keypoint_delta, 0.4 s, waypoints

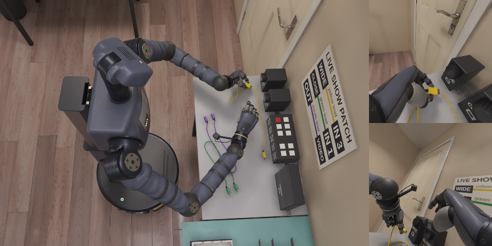R 321 1331 626, 23 44 87, 30 -88 36, 14, tips 15 26 124, 15 67 126, 7 43 74, -10 40 66, -22 39 59. L 363 1454 810, 70 70 -15, -10 -11 -99, 3, tips 5 -34 123, 17 -59 125, 7 -45 62, -11 -43 56, -22 -42 51. Base. Camera 2322, 3 93 38, 100 -3 0

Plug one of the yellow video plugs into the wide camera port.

R500500500502497502499504499t500500500i500500499m500499499r500500500l500500500 L542526498506504548499499539t513467485i505533482m500500500r500500500l500500500 B500500500
